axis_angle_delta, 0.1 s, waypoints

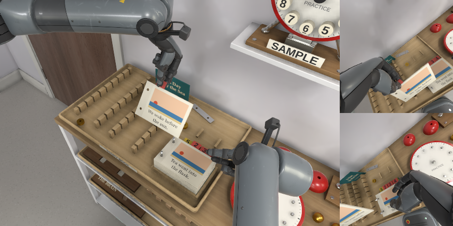R 606 -192 157, -16 90 -40, 55 -26 -79, 18, tips 17 29 123, 25 64 125, 6 64 124, -13 40 66. L 639 26 249, -48 -6 -87, -87 -10 49, 0, tips 16 -41 123, 24 -54 124, 6 -54 125, -13 -42 56. Base. Camera 252 -340 727, 50 43 -75, 67 -74 2

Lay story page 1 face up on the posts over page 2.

right position: 0.4 2.3 0.8; rotation: 0.51 -0.84 0.19 8.9; gripper: 1.8; thumb: 0.0 0.0 0.0; index: 0.0 0.0 0.0; middle: 0.0 0.0 0.0; ring: 0.0 0.0 0.0
left position: 0.0 0.0 0.0; rotation: 0.70 -0.71 0.06 0.6; gripper: 0.1; thumb: 0.5 -3.1 -1.7; index: -0.1 1.6 -0.7; middle: 0.0 1.7 -1.0; ring: 0.0 0.0 0.0
base: 0.0 0.0 0.0
